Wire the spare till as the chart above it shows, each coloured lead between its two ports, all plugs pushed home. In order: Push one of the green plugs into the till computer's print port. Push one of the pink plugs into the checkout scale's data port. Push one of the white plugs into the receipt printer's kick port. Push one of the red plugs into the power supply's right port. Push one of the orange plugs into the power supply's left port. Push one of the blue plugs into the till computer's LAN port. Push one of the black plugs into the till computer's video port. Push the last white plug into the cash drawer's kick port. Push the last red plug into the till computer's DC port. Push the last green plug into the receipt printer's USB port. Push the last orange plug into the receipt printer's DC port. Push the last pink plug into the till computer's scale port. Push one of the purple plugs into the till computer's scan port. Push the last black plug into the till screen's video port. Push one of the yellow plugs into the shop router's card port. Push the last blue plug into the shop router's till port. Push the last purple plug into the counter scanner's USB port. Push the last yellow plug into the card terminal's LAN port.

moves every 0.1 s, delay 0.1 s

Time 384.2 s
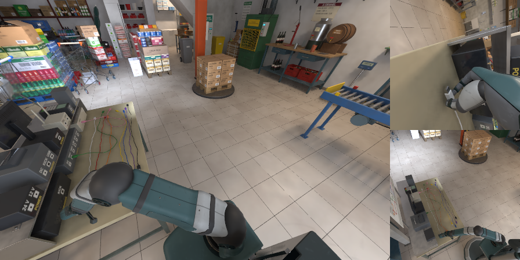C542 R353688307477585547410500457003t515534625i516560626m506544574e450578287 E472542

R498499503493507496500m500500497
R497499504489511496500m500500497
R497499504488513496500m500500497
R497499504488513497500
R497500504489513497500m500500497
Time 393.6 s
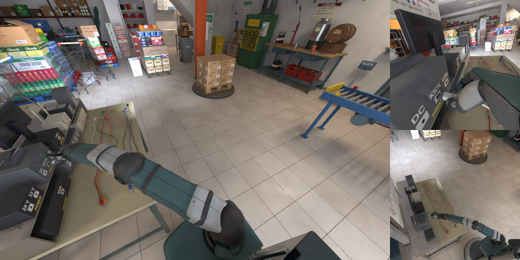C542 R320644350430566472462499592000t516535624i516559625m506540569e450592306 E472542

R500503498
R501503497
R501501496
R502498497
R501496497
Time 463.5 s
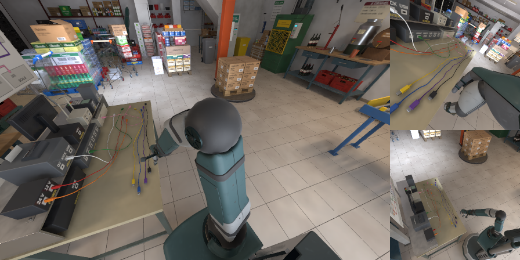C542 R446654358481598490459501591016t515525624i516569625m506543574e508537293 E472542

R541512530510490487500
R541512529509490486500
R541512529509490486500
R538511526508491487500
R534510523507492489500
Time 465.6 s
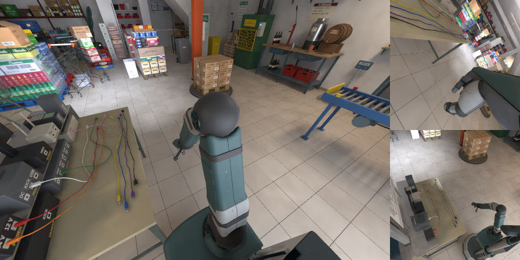C542 R479664380518597515436500577016t515525624i516569625m506543574e511540305 E472542

B503500421
B503500419
B503500419
B503500420
B503500422
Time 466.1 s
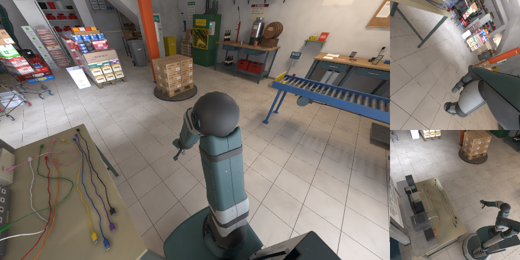C542 R479664381518597515436500577016t515525624i516569625m506543574e511541305 E472542

B503500426
B503500431
B502500438
B502500446
B502500456
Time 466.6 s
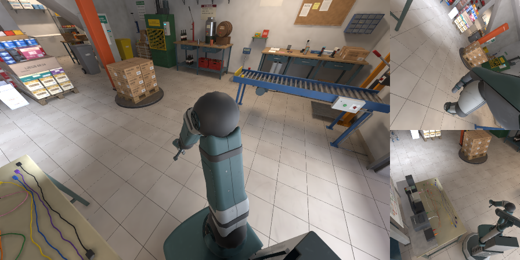C542 R479664381518597515436500577016t515525624i516569625m506543574e511540305 E472542

R500500500 B502500466
B501500476
R500500499 B500500487
R499500499 B503500496
B512500501
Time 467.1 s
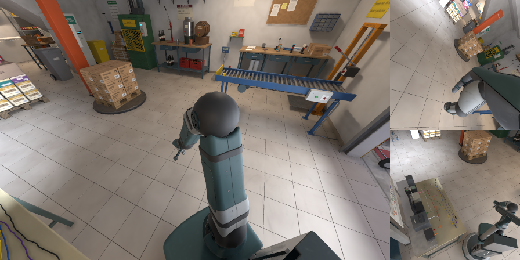C542 R478664380518597515436500577016t515525624i516569625m506543574e511541305 E472542

B525500502
B537500501
B548500500
B556500501
R500500501 B562500501
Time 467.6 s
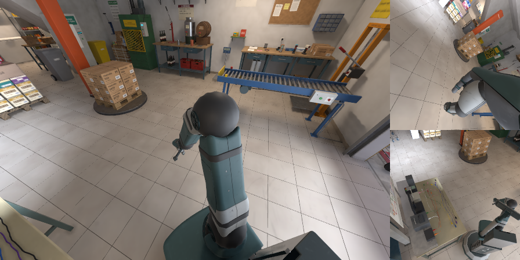C542 R478664381517597515436500577016t515525624i516569625m506543574e511541306 E472542

B565500502
B565500502
B561500502
B556500502
B548500502
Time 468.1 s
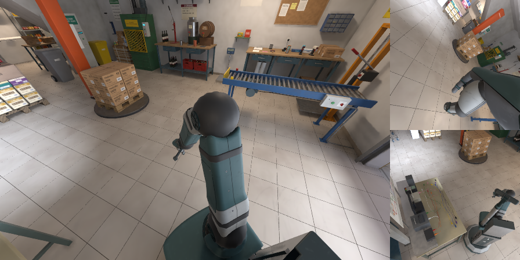C542 R478664380518597515436500577016t515525624i516569625m506543574e511540305 E472542

B537500501
B524500501
B512500501
B503500502
B500500507
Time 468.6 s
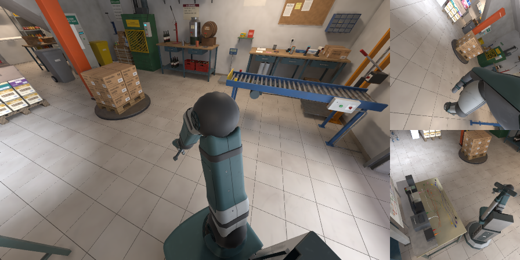C542 R478664380518597514436500577016t515525624i516569625m506543574e511540305 E472542

B500500513
B500500519
B500500524
R500500499 B501500530
B501500535
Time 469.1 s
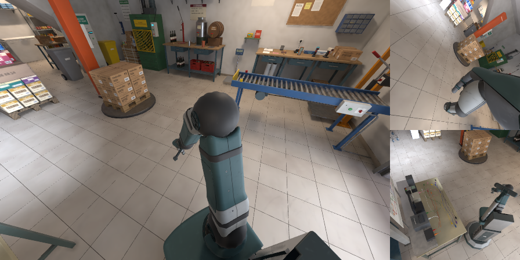C542 R478664380518597515436500577016t515525624i516569625m506543574e511540305 E472542

R499500500 B501500540
B501500545
B502500550
B502500554
B502500558
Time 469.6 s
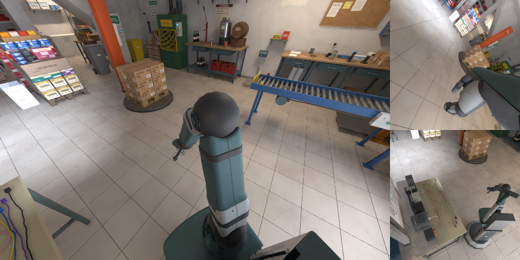C542 R478664380517597515436500577016t515525624i516569625m506543574e511540305 E472542

R499500500500500500500 B501500562
B502500566
B502500570
R500500500 B502500573
B502500576
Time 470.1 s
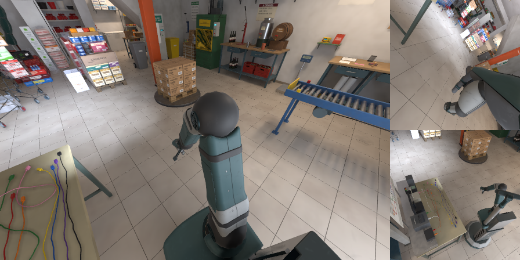C542 R478664380517597515436500577016t515525624i516569625m506543574e511540305 E472542

B502500579
B503500581
B503500583
B503500585
B502500587
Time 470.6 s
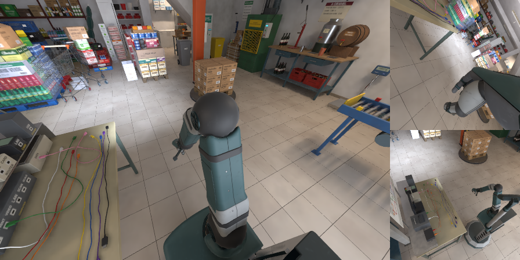C542 R478664380517597515436500577016t515525624i516569625m506543574e511540305 E472542

R499500499 B502500588
B503500588
B503500588
B503500588
B502500588
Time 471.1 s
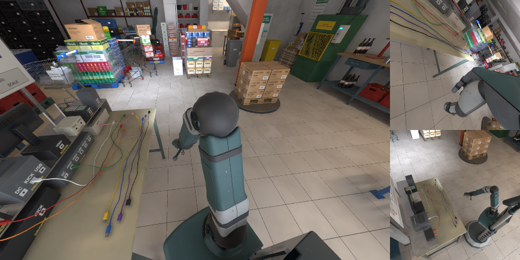C542 R478664380517597514436500576016t515525624i516569625m506543574e511540305 E472542

B503500587
B503500586
B503500584
R500500500 B502500582
B502500579
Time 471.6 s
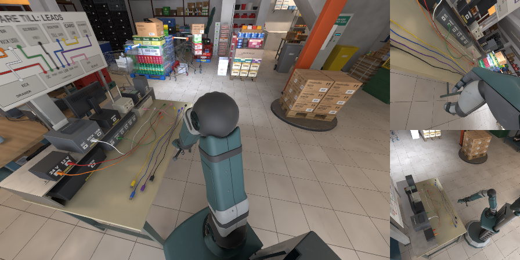C542 R478664380517597514436500576016t515525624i516569625m506543574e511540305 E472542

B502500577
R500500500 B503500574
B503500571
B502500567
B502500563
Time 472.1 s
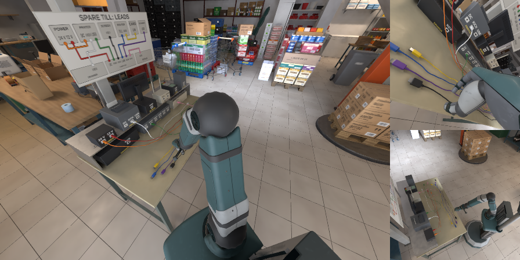C542 R478664380517597515436500576016t515525624i516569625m506543574e511540305 E472542

B502500559
B502500555
R500500500 B501500550
B501500545
R501500500 B501500540
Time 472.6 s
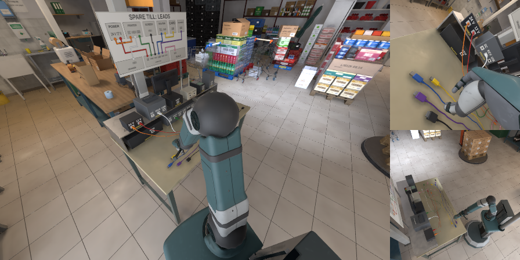C542 R478664380517597515436500576016t515525624i516569625m506543574e511540305 E472542

B501500535
B501500530
B501500524
B501500519
B501500513
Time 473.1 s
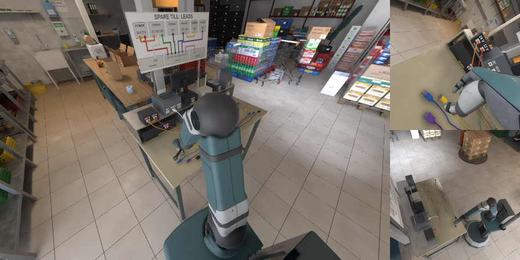C542 R478664380518597515436500577016t515525624i516569625m506543574e511540305 E472542

R501500501 B500500508
hold
hold
hold
R500511500
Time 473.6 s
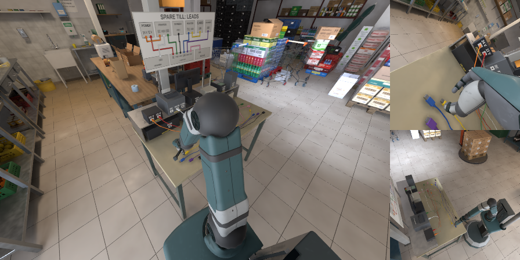C542 R478664381518597515436500577016t515525624i516569625m506543574e511541306 E472542

R500523501500499500500
R500531502501499499500
R500533502
R501531501
R501526501
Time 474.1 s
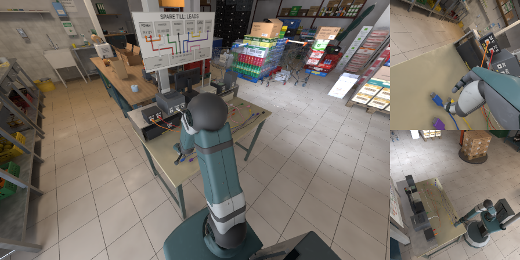C542 R478676381518597515435500576016t515525624i516569625m506543574e507546315 E472542

R501520501
R501515500501499500500
R501512500
R501509500
R501505501500500500500
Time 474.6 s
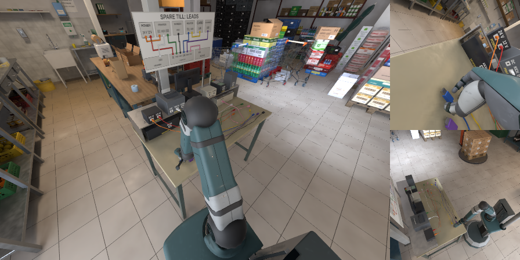C542 R479686381519597516435500576016t515525624i516569625m506543574e503552324 E472542

hold
hold
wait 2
Rt500505500i500496500
hold
Ri500495500
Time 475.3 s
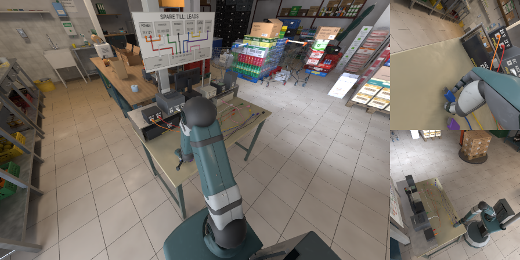C542 R479687382519597516435500576014t515527624i515568625m506543574e503553325 E472542

Rt500504500i500495500
Rt500504500i500495500
Ri500495500
Rt500504500i501494500
Rt500504500i501494500
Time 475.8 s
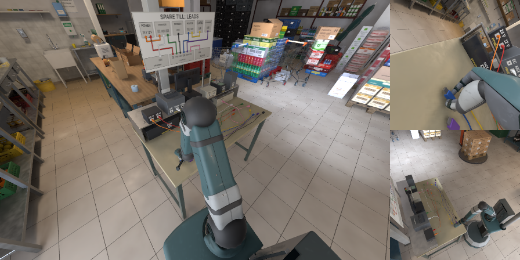C542 R479687382519597516435500576005t515533624i515561626m506543574e503553325 E472542

Rt499500500i500498500
Rt500504499i501494498
Rt501509497i502490496m500500497
Rt501512496i502488495
R500501501498503502500m500500497
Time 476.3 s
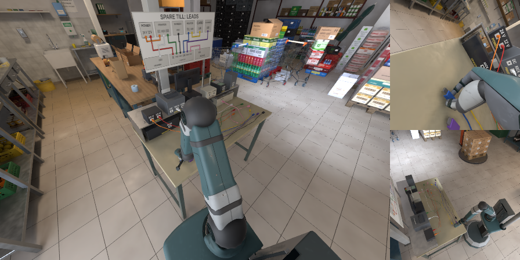C542 R479687382519597517435500576003t515533624i516559625m507543573e503553325 E472542

R500501502495509505500t501509498i501492498m500500497
R500500503494513508500t501505499i500495499m500500497
R500500504494515509500t502507498i501494499m500500497
R500501504494516510500t502509497i501493498m500500497
R501501504495516510500t502508498i501494498m500500497
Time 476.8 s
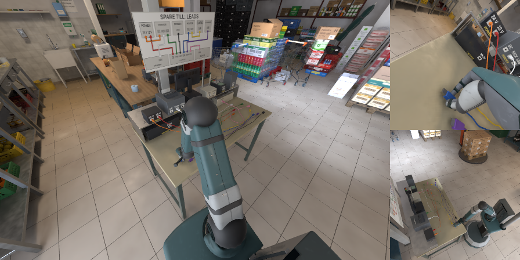C542 R479687382509599505451500587003t515533624i516558626m507544568e504553325 E472542

R501501503496515510500t502509498i501493498m500500497
R501501503496515510500t501510497i501492497m500500497
R501501503497515510500t501512497i501491497m500501498
R501501503497515510500t502513496i502489496m500501498
R501501502498515511500
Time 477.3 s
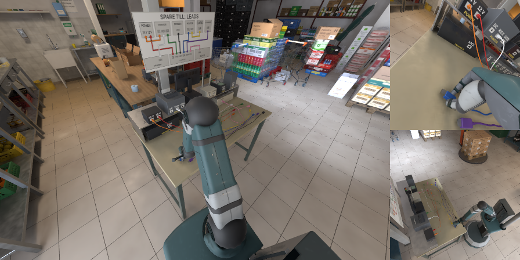C542 R478688384491600498477500597003t515534624i516558625m507544564e505554326 E472542

R501501502499515511500
R501501502499515512500
R501502502499515512500
R501502501500514512500
R501502501501514513500
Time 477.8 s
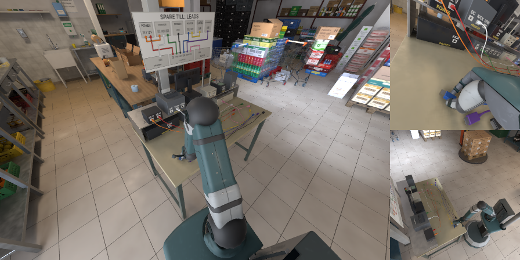C542 R478688385470595501505500600003t516534624i516559625m507545563e505555328 E472542

R501502501502514513500
R500503501503513513500
R500503501503512514500
R500503501504512514500
R500504502505511515500
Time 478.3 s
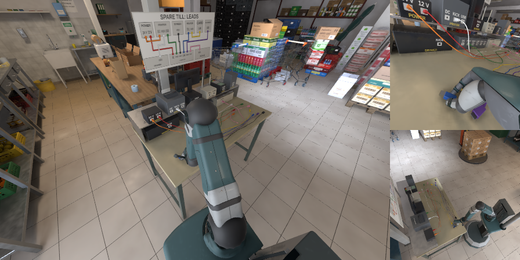C542 R477688386450585515528500596002t516534624i516559625m507545563e505558331 E472542

R500504501506510515500
R500505501506509515500
R499505502507509516500
R499505502508508516500
R499505502508507516500
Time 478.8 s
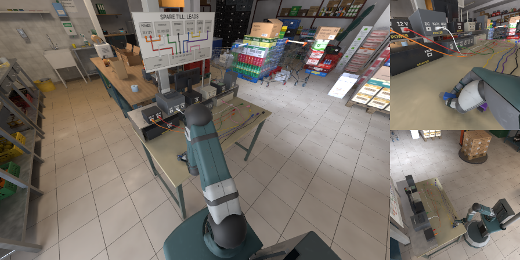C542 R477688387432566534545500589002t517534624i516559625m507545563e503567339 E472542

R499505502509506516500
R499505503509505517500
R499504502507504513500
R499503501504502507500
hold
